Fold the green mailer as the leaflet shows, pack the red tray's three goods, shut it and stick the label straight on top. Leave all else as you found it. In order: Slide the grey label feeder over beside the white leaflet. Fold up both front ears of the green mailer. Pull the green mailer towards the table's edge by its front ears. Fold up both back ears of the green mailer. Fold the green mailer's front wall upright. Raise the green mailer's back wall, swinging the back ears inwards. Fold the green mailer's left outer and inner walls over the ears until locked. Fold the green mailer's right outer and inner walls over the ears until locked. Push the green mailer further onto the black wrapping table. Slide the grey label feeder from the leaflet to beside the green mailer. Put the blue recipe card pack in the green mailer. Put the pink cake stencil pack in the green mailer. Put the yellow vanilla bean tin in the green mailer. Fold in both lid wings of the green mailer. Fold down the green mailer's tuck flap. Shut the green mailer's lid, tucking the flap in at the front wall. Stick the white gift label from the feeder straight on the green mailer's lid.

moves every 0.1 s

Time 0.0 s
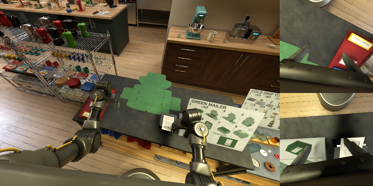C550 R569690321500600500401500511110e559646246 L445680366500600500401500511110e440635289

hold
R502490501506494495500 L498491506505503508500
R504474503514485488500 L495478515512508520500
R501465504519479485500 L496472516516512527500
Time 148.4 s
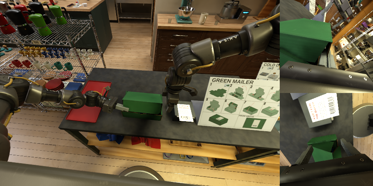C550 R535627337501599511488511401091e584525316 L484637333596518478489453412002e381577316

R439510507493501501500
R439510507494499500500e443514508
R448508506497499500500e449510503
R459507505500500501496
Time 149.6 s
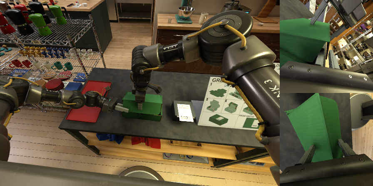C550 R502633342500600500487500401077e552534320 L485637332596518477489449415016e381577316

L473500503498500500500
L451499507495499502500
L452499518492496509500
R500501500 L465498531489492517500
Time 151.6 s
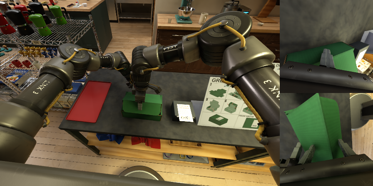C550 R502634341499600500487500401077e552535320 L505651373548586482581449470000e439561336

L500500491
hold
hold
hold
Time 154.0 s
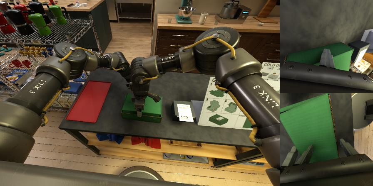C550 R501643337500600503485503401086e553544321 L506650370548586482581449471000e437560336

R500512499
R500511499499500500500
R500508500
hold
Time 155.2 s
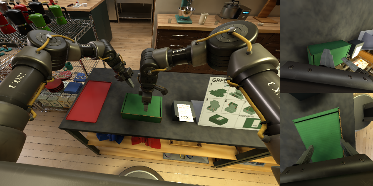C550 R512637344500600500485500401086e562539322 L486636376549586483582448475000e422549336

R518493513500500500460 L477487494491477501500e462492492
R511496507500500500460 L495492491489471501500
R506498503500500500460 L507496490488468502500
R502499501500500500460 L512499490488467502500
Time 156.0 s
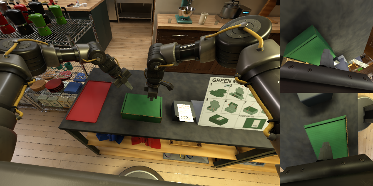C550 R517635347500600500485500401000e566537321 L488632368552586502565459564000e405554331

L516501489488468501500e504506501
L515502490488469502500e510502503
L513501491490473502500
L510500492492478501500
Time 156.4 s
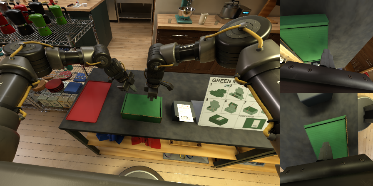C550 R517635347500600500485500401000e566537321 L494633364547588510530474592000e408556332

L507500495495485500500
L504501497497491500500
L502501498498496500500
hold
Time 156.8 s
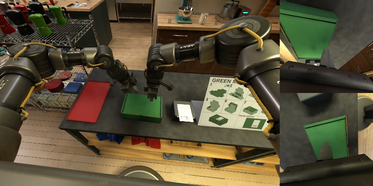C550 R517635347500600500485500401000e566537321 L497633362545589512515479597000e410557333

hold
hold
B496500500
B484500500
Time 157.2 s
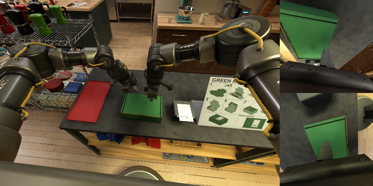C550 R517635347500600500485500401000e566537321 L496633362545589512515480597000e410557333

B469500500
B458500499
B456500499
B464500500
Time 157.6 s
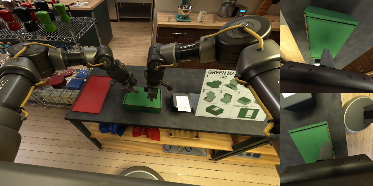C550 R517634348500600501485501401000e566537325 L496632363545588513515479597000e410557336

B478500500
hold
hold
hold
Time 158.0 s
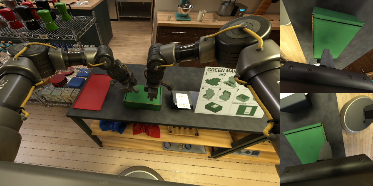C550 R517636347500600500485500401000e566537319 L496634362545589512515480597000e409557331

hold
hold
hold
L500501502
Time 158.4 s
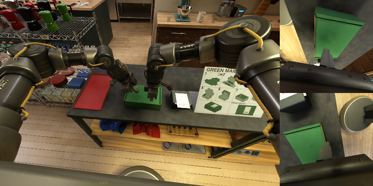C550 R517635348500600501485501401000e566537322 L497633363545589512515479597000e410557334

hold
hold
hold
R520497491511497503536e541503498 L502498519
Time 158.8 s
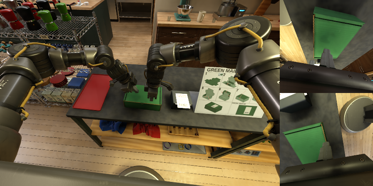C550 R518635347499600502486502401000e566537321 L497633363545589512515479597000e410557333

R539496485521494506500e573503493 L504499540
R550495482526493509500e582500485 L507500545
R552494480528493509500 L507499538
R549491477528493509500 L502499526501499500500
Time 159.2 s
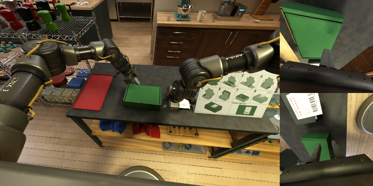C550 R538632339486591540493539408036e597538315 L498633381545589512515480597000e418556335

R544491477527492509500 L499499516
R537494482523493507500 L499500508
R532500490518496506500
R526503495514496505500
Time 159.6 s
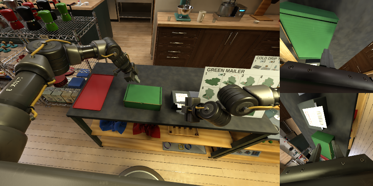C550 R554631332473572564495565424036e632555294 L498633384545589513514479597000e422556335

R524503495513496504500 L500500500
R523506499514497504500
R524515508514497504500
R522518513512497503500
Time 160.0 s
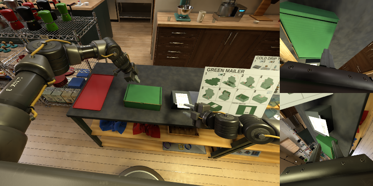C550 R564635333467559574494577436036e649577264 L498632384545588513514479597000e422556336

R515514511509498502500
R507509507506499501500
hold
R499501501
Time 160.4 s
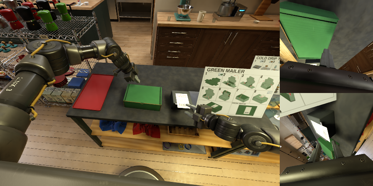C550 R567638335466553577494581442036e650582257 L498633384545588513514479597000e422556335

hold
hold
hold
hold
R499500500
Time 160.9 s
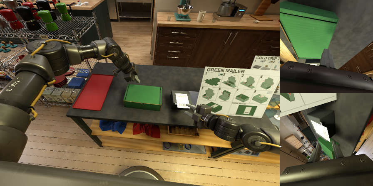C550 R567639335465553577494581442036e649582257 L498633384545589513514479597000e422556335

hold
hold
hold
R502507510
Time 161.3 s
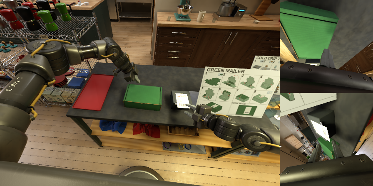C550 R567639336465553577494581442036e649582258 L498633384545589513514479597000e422556335

R504514519
R503514520e495501513
R502512517e495501512
R501508511
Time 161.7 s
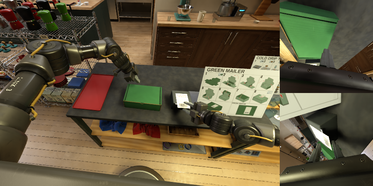C550 R568645344465553577494581442036e647583262 L498633384545589513514479597000e422556335

R501504506
R501499504
R500496503499499500489
R500494500
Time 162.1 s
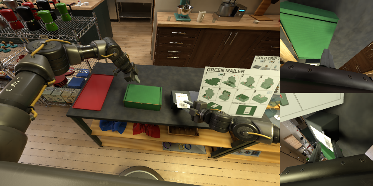C550 R568644345465553577495581441036e647583264 L498633384545589513514479597000e422556335

R500493498500500500500
R500495498
hold
hold
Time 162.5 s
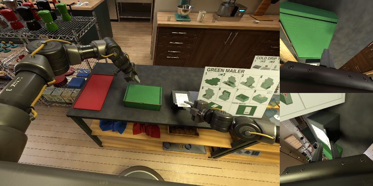C550 R569643345465553577494581441025e647582263 L498632384545588513514479597000e422556336

R500500500500500500475
hold
hold
hold
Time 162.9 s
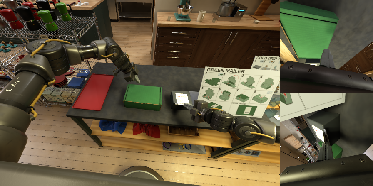C550 R569643345465553577494581441000e647582263 L498633384545589513514479597000e422556335

hold
hold
hold
hold
R500500499
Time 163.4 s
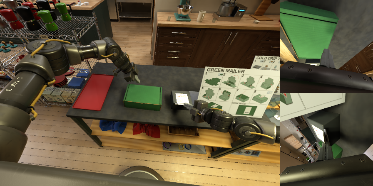C550 R569643345465553577494581441000e647582263 L498633384545589513514479597000e422556335

hold
hold
R499479487
R497458476
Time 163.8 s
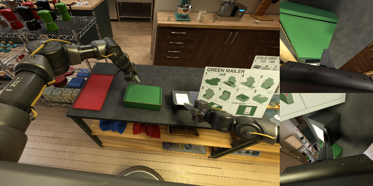C550 R568640343465553577494581441000e648580261 L498633384545589513514479597000e422556335

R493448479
R486451493
R470471511500501500500e487487537
R455491524501501500500e470500557
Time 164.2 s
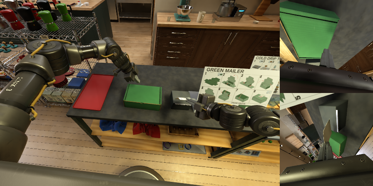C550 R561621340465553577494581442000e649572267 L498632384545588513514479597000e422556336

R448500529501501499500e461508562
R448501527501502499500e456507559
R448500525501502500500
R448500525
